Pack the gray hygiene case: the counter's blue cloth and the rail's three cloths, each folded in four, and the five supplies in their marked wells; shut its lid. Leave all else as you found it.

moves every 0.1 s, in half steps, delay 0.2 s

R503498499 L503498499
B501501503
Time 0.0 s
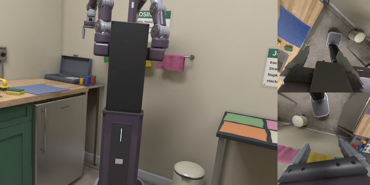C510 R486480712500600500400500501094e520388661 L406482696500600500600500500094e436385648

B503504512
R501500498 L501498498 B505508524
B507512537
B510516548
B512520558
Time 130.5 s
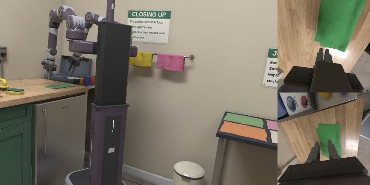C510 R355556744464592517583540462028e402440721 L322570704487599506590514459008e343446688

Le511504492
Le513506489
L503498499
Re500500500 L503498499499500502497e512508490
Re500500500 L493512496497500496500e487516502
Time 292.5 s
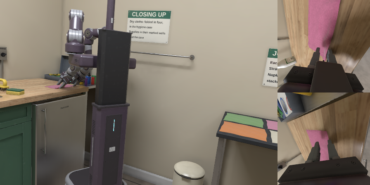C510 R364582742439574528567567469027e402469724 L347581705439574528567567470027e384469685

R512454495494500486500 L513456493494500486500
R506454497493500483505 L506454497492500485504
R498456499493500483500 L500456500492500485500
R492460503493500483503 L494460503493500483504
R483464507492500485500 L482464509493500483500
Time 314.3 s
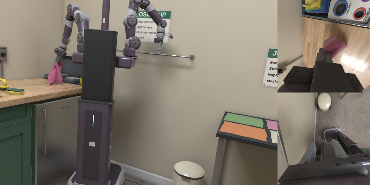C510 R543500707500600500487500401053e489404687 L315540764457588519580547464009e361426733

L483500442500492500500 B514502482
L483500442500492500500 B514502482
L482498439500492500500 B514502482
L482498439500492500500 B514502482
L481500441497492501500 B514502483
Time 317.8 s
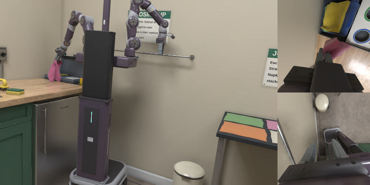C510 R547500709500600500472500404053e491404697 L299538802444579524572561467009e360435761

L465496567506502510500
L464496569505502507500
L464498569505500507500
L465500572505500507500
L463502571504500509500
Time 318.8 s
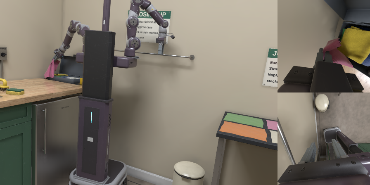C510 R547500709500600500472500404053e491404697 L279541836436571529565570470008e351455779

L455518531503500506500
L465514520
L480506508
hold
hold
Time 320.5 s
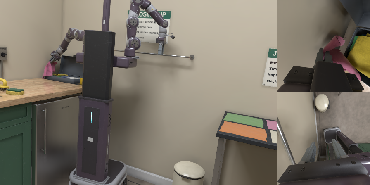C510 R547500709500600500472500404053e491404697 L270543843433568530562573472008e348467781

L528432472497500496500
L528438467498500495500
L529442461497500494500
L529446457495500493500
L531448449496500491500
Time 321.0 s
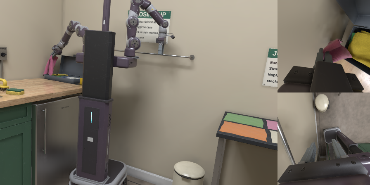C510 R547500709500600500472500404053e491404697 L276528837436571530564571471008e352448776

L532452442496498491500
L531456437497498489500
L530464434495500488500
L531474433494500490500
L531486433494500490500
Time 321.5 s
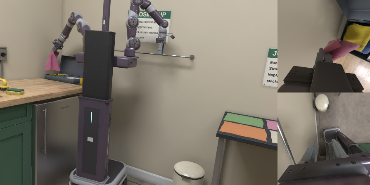C510 R547500709500600500472500404053e491404697 L283516824441576527569565469008e358431766

L532492433495500488500
L533494432493498487500
L532496429493498487500
L533496427493500487500
L532496426495500488500
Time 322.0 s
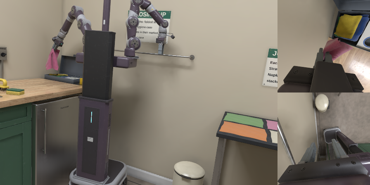C510 R547500709500600500472500404053e491404697 L291513807449583523575556466009e362422756

L532496426493500487500
L532498426493500487500
L530498425493500487500
L530498425493498487500
L530498425493498487500
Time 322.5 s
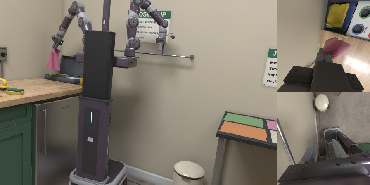C510 R547500708500600500472500404053e491404697 L299513788458588519580547463009e366415746

L527500426495500488500
L525502425495500488500
L524504427493500487500
L526506428493500487500
L523508429493500487500
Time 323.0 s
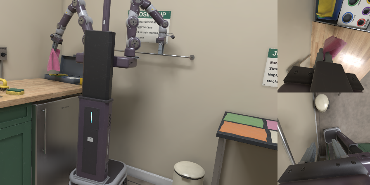C510 R547500708500600500472500404053e491404697 L306513770467593515585536461009e370411738

L523510429493500487500
L522514428493500487500
L522516428493498487500
L522518428493498487500
L520520427493500487500
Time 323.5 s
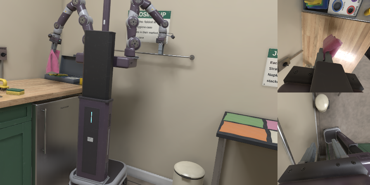C510 R547500708500600500472500404053e491404697 L311516751477597511588525459009e370410731

L520520427493500487500
L519520429495500488500
L514518442494500490500
L511514458495500493500
L508508477
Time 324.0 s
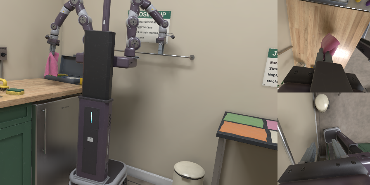C510 R547500708500600500472500404053e491404697 L316521733488599507590514459008e367411725

L504502493
hold
hold
hold
hold
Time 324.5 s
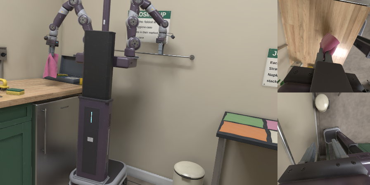C510 R547500708500600500472500404053e491404697 L317523729490599504590511459008e366411724

hold
L501500503
hold
hold
L502498501
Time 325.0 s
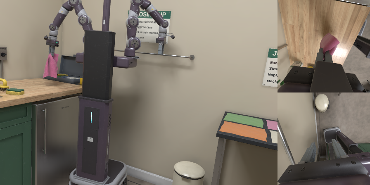C510 R547500708500600500472500404053e491404697 L317523729490599504590511459008e366411724

hold
hold
hold
hold
hold
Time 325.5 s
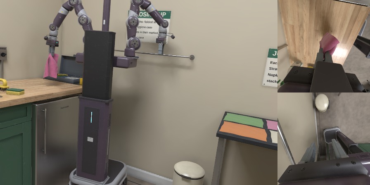C510 R547500708500600500472500404053e491404697 L317523729490599505590511459008e366411724

hold
hold
hold
hold
hold
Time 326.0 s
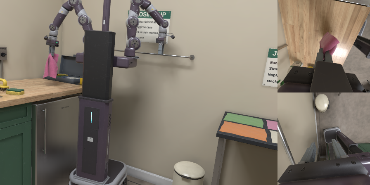C510 R547500708500600500472500404053e491404697 L317523729490599505590511459008e366411724

hold
hold
hold
hold
hold
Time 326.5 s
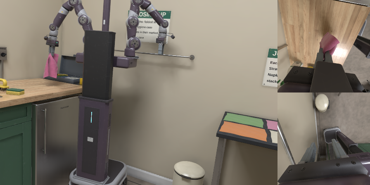C510 R547500708500600500472500404053e491404697 L317523729490599505590511459008e366411724

hold
hold
hold
hold
hold
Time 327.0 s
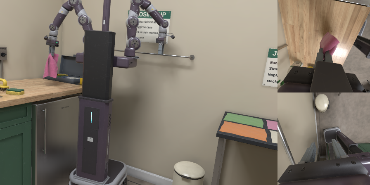C510 R547500708500600500472500404053e491404697 L317523729490599505590511459008e366411724

hold
hold
hold
hold
hold
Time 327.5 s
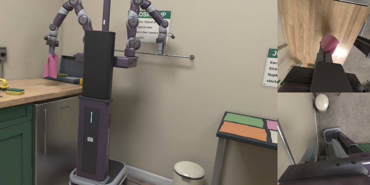C510 R547500708500600500472500404053e491404697 L317523729490599505590511459008e366411724

hold
hold
hold
hold
hold
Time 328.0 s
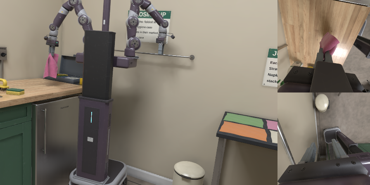C510 R547500708500600500472500404053e491404697 L317523729490599505590511459008e366411724

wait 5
L502498505 B499500501
L504498513 B498500503
L507498522500502500500 B495499506
L507498531500504500500 B493498509
L509498539500506500500 B491498512
L511498544500506500500 B489498515
L513500554503506499500 B487497517
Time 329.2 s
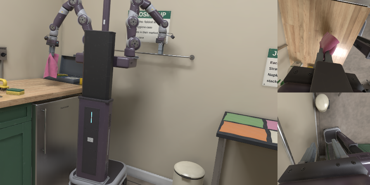C510 R546500709500600500474500403053e490404695 L317523730490599504590510459008e366411723

L512500558503508499500 B486496518
L515498562502508501500 B485496519
L517496567500508500500 B484497521
L516498569500508500500 B484497521
L514500568503508499500 B484496521
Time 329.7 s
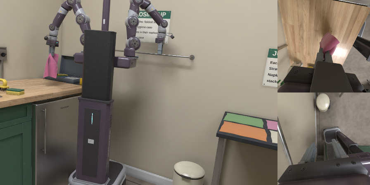C510 R545500708500600500481500402053e490404691 L317523729490599504590511459008e365411717

L513500566503508499500 B485496520
L515498562502508501500 B486497520
L514498559500508500500 B487497518
L513500554501508498500 B487497516
L510500546 B489498514
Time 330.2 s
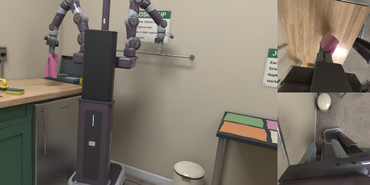C510 R543500707500600500488500401053e490404686 L317523729490599504591511459008e364412711

L508498536502504501500 B491498512
L506498528 B494498509
L505498521500504500500 B496499506
hold
L502500510 B499500501
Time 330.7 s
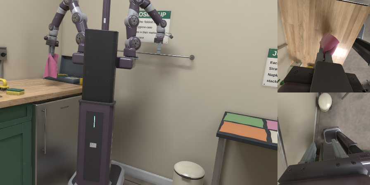C510 R543500707500600500492500400053e490404684 L317523728490599504591511459008e363413707

L502500510 B499500502
L504498513500502500500 B498500504
L506498514 B498500507
L509498518500504500500 B497500509
L510498523500504500500 B497500511
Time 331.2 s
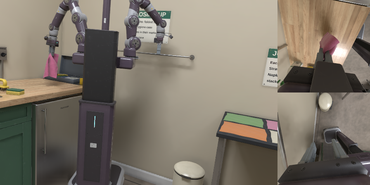C510 R542500707500600500493500400053e490404684 L317523730491599504590510459008e363413707

L512500529502504501500 B496500512
L514500534502506501500 B496499514
L515498537500506500500 B495499516
L517498541501508498500 B494500517
L518498543501508498500 B494500519
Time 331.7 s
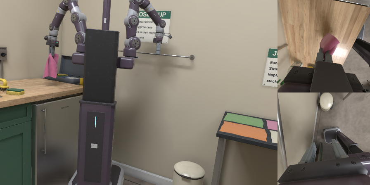C510 R541500710500600500498500400053e489404684 L317523730490599504590511459008e363413705

L517498545502508501500 B494500520
L518498548502508501500 B493500521
L521500551500510500500 B493500522
L522500554501510498500 B493499524
L522498557501510498500 B492499524
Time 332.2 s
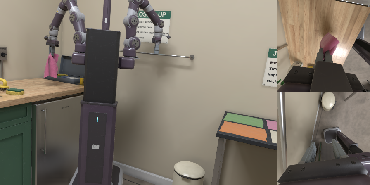C510 R538500714500600500505500400053e488404684 L317523729490599504590511459008e362414701

L522498557502510501500 B492499525
L523498555502510501500 B492500525
L522498557502510501500 B492500525
L521498558500510500500 B492500525
L522498557501510498500 B492499525
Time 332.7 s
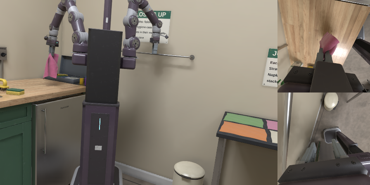C510 R534500718500600500514500401053e487404684 L317523729490599504590511459008e361416697

L522498557501510498500 B492499525
L522498557502510501500 B493499524
L522498554502508501500 B493500523
L521500551500508500500 B493500522
L520500549501508498500 B493500522
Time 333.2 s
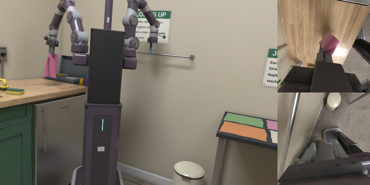C510 R529500722500600500523500403053e486404684 L317522729490599504590511459008e360418693

L517498545503508499500 B494499521
L516498542502508501500 B494499519
L517498541500508500500 B494500518
L516498538500506500500 B495500516
L513500532500506500500 B495500515
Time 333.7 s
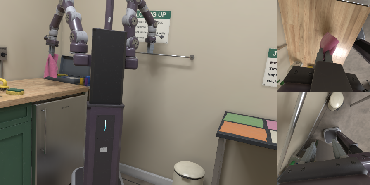C510 R525500725500600500530500405053e485404684 L317523729490599504591511459008e360420690

L510500528502506501500 B496500513
L510498523 B496500511
L509498518500502500500 B497500509
L506498514500502500500 B498500507
L503498511 B499500505
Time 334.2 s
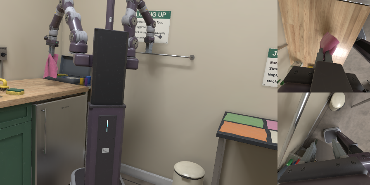C510 R523500727500600500535500406053e484404684 L317523729490599504591511459008e360422688

L502498505500502500500
L504498505 B500500501
L506498505500502500500 B500500502
L509498509 B500500505
L511498513500504500500 B500500508
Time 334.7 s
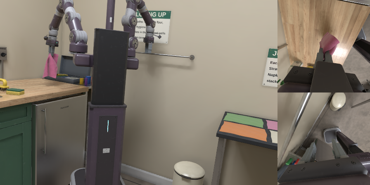C510 R522500727500600500536500407053e484404684 L317523729490599504591511459008e361422688

L514498516500506500500 B500501510
L516498522501506498500 B500501512
L518500525501506498500 B500501515
L523500530502506501500 B500501518
L525498534502508501500 B500502519
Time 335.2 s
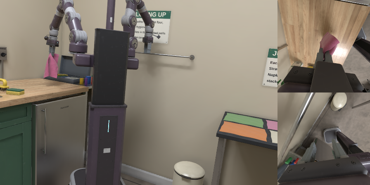C510 R519500730500600500539500408053e483404685 L318523730491599504590510458008e360423687

L527496534500508500500 B500502521
L528498537500508500500 B500502522
L529498540500510500500 B501502523
L531498541501510498500 B501502524
L531500541501510498500 B500502524
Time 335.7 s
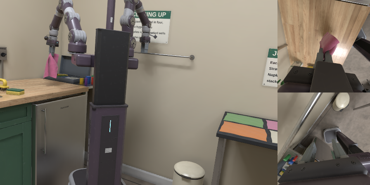C510 R512500735500600500546500411053e479404688 L318523729490599504590511459008e360425685

L531500541502510501500 B500502524
L532498539502510501500 B500502524
L532498539500508500500 B500502524
L530498538500508500500 B500502522
L527498534502508501500 B501502521
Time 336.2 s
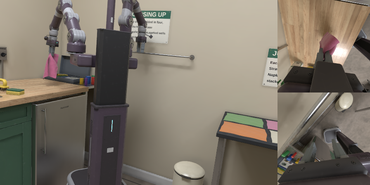C510 R504500740500600500553500415053e475404690 L317523729490599504590511458008e360427683

L525498531503508499500 B501501519
L521498529501508498500 B500501517
L520498526500506500500 B500501515
L518498518500504500500 B500501513
L513498514500504500500 B500501510
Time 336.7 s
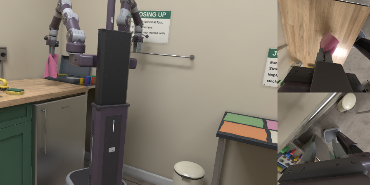C510 R497500744500600500559500419053e472404692 L317523730491599504590510458008e359428682

L510498512 B500501507
L506498505 B500501505
L504498502
hold
hold
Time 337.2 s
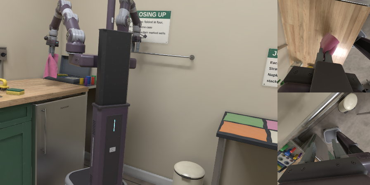C510 R494500745500600500561500421053e470404692 L317523729490599504591510459008e359429681

hold
R482500495500498500500 L504500493
R462502491500496500500 L506500488
R438506488500494500500 L509502482499500497500
R422508489502494501500 L511504479
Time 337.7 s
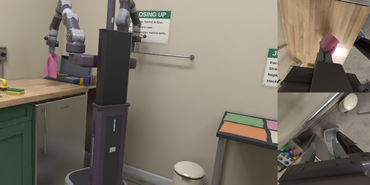C510 R491500745501600500562500422053e470404691 L318523729490599504591510459008e360429680

R413510489501492503500 L512504477499500497500
R411512490501492503500 L513506475499500497500
R411514494501492503500 L515506476497500496500
R411514497502492505500 L517508475497500496500
R411514499501490507500 L516508477
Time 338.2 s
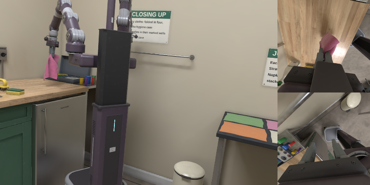C510 R470503743501600500567500426053e471404687 L321525724493600503591508459008e360427678

R410514500503490508500 L515510476499500497500
R410516500503490508500 L515512476
R410516500503490508500 L516512474499500497500
R410518503503490508500 L517512475
R410518503503490508500 L516512477499500497500
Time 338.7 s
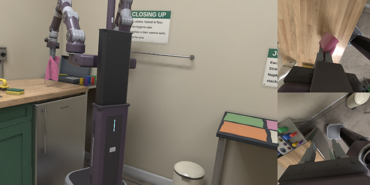C510 R447507744497600502573503432053e469405695 L324528718495600502591506459008e361425676

R412520504503490506500 L516512477
R412522504503490506500 L516512477499500497500
R413524507504488509500 L516510479499500497500
R413526507504488509500 L515510481
R415528508504488509500 L515510481499500497500
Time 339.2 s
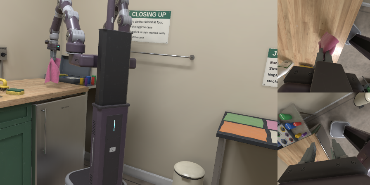C510 R424513745493600504579508439053e459407706 L328531712497600501591503459008e362424675

R416532506504488509500 L515512481
R415534508504488509500 L513512480
R417534509505488507500 L513510480498500499500
R417536509507488508500 L514510482499500497500
R421538509507488508500 L514510482499500497500
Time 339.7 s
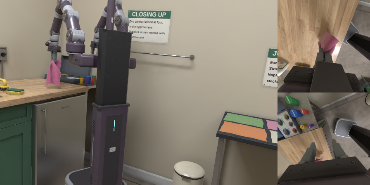C510 R402521748487599506584514448053e443413714 L331535708498600501591502459008e362424674

R435532509505490507500 L512508486
R452522506503492506500 L509504491
R476512503 L507502495
hold
hold
